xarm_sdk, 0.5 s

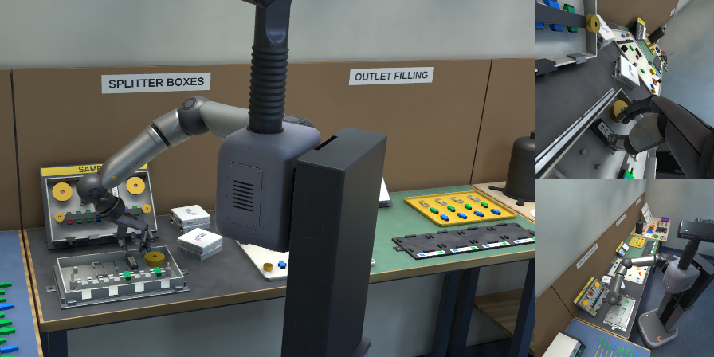R 459 -152 54, -2 1 -100, -66 -75 1, 26, tips 13 21 104, 20 57 105, 5 61 106, -8 36 47. Base. Camera -487 1125 857, 40 -85 -36, -89 -44 6
arm.set_servo_cartesian([458.5, -152.5, 53.6, 179.7, 1.4, -41.2])
arm.set_gripper_position(277)
arm.move_thumb(12.9, 20.6, 104.4)
arm.move_index(20.0, 57.5, 105.1)
arm.move_middle(5.5, 61.3, 105.7)
arm.move_ring(-8.5, 35.7, 47.2)
base.move(0.0, 0.0, 0.0)

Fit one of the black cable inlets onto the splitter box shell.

arm.set_servo_cartesian([416.0, -279.2, 94.9, 180.0, 1.4, -30.9])
arm.set_gripper_position(311)
arm.move_thumb(12.9, 18.6, 104.4)
arm.move_index(20.0, 60.5, 105.1)
arm.move_middle(5.4, 60.6, 104.9)
arm.move_ring(-8.4, 33.6, 54.3)
base.move(-0.1, -0.1, 0.0)
